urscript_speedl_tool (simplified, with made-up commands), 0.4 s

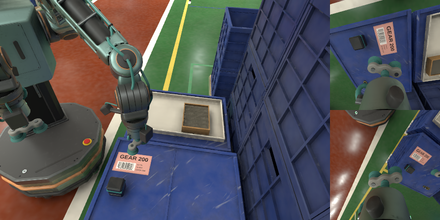R -319 377 310, 0 100 0, 81 0 59, 40. L -68 486 358, 0 100 0, 58 0 82, 40. Camera 1137, 2 69 73, 100 -3 0

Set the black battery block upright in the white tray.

right: speedl(in_tool([0.000, 0.000, 0.000, 0.00, 0.00, 0.00]), a=5)
right: rq_move(0)
left: speedl(in_tool([0.007, -0.161, 0.012, -0.01, 0.00, 0.10]), a=5)
left: rq_move(0)
